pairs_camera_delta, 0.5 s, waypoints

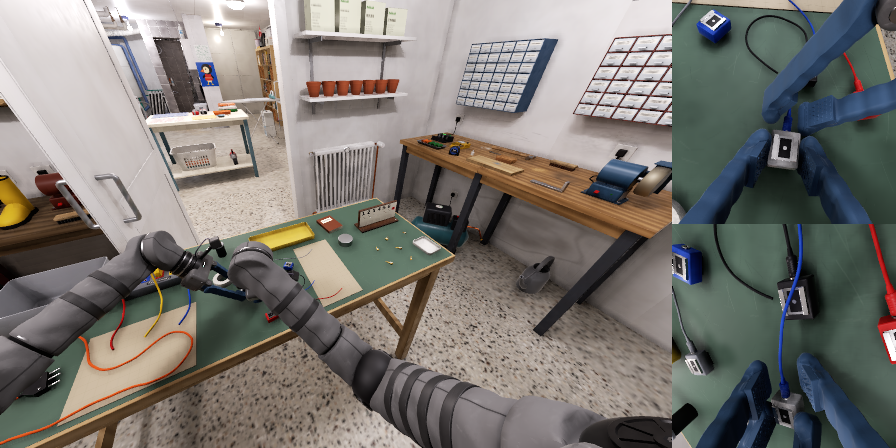R -235 199 680, -24 46 86, 23 88 -41, 24. L -279 200 671, 62 55 56, 27 52 -81, 23. Camera 594, 0 -82 -58

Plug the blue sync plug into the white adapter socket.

R: position x=+55 y=-28 z=-35 | L: position x=+1 y=+9 z=+6 rotation rx=+1.0 ry=+0.7 rz=+1.1 grip=-23
